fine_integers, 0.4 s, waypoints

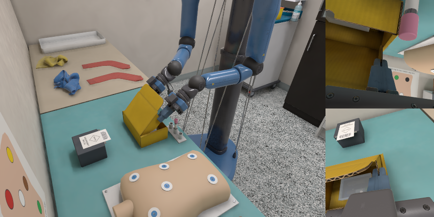R 525 -53 121, 84 -13 -53, -18 -98 -3, 2. L 550 136 123, 84 -10 -53, 9 100 -4, 2. Base. Camera 990 728 706, -49 -64 -58, -79 61 0
52542,-5307,12091,26887,-2619,14902,175,54979,13552,12256,762,21333,-936,176,0,0,0

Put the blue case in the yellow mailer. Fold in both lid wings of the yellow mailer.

51570,-5203,9821,25175,-2457,17612,1275,54040,13665,10020,679,19278,-1123,0,-51,-10,0
